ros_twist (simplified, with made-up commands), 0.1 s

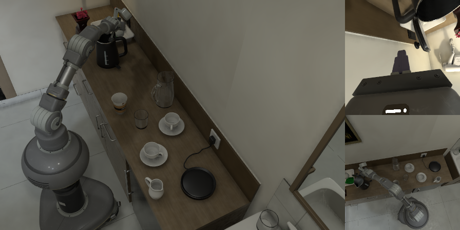R 830 -30 307, 80 11 -59, -13 99 0, 0. Camera -773 -796 1530, 63 16 -76, 30 -95 6

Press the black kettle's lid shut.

twist: {linear: {x: 0.033, y: 0.173, z: -0.002}, angular: {x: 0.00, y: 0.00, z: 0.00}}
gripper: {position: 0.000}
